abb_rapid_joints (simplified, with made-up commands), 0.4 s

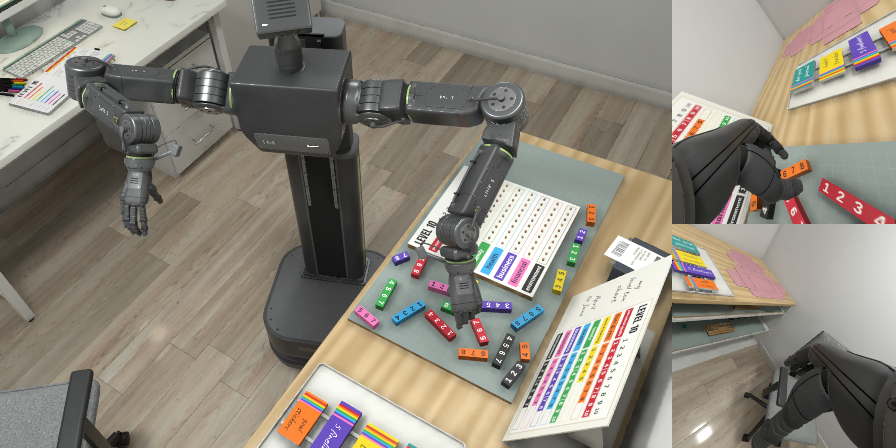R joints 144 76 -129 138 76 -72 63, 420 -259 1083, 0 0 -100, 100 0 0, 81, tips 13 -10 103, 18 89 104, 3 90 105, -11 90 102, -24 88 86. L joints -28 105 6 109 59 -41 63, 485 452 937, -1 1 -100, -95 -31 1, 18, tips 13 -18 105, 13 -60 105, 5 -37 62, -9 -34 56, -18 -33 50. Torso joints 720. Base. Camera 1250 436 2099, -64 -19 -75, -21 97 -8
T_ROB_R: MoveAbsJ [144.3,75.8,-129.4,137.6,75.7,-71.8,62.6], v10, fine, tool0;
T_ROB_R: g_MoveTo 80.6;
T_ROB_R: Set_thumb [12.6,-10.4,103.3];
T_ROB_R: Set_index [17.7,89.0,104.3];
T_ROB_R: Set_middle [3.3,89.6,105.3];
T_ROB_R: Set_ring [-10.5,89.9,102.2];
T_ROB_R: Set_little [-23.7,87.8,85.8];
T_ROB_L: MoveAbsJ [-28.0,105.1,5.6,109.0,59.3,-40.6,63.1], v10, fine, tool0;
T_ROB_L: g_MoveTo 18.0;
T_ROB_L: Set_thumb [12.7,-17.7,104.7];
T_ROB_L: Set_index [12.5,-60.1,105.3];
T_ROB_L: Set_middle [5.0,-36.5,62.4];
T_ROB_L: Set_ring [-8.6,-33.7,55.6];
T_ROB_L: Set_little [-18.3,-32.9,50.1];
Set_torso [719.8];
Set_base [0.0,0.0,0.0];

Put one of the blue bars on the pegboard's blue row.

T_ROB_R: MoveAbsJ [144.2,75.8,-129.5,137.5,75.6,-71.7,62.6], v10, fine, tool0;
T_ROB_R: Set_thumb [12.5,-10.3,103.3];
T_ROB_L: MoveAbsJ [-49.2,113.9,20.3,127.2,41.6,-64.6,113.9], v300, fine, tool0;
T_ROB_L: g_MoveTo 18.2;
T_ROB_L: Set_thumb [12.8,-17.5,104.4];
T_ROB_L: Set_index [12.1,-60.5,105.2];
T_ROB_L: Set_middle [4.9,-36.5,62.4];
T_ROB_L: Set_ring [-8.7,-33.6,55.9];
T_ROB_L: Set_little [-18.1,-32.9,50.3];
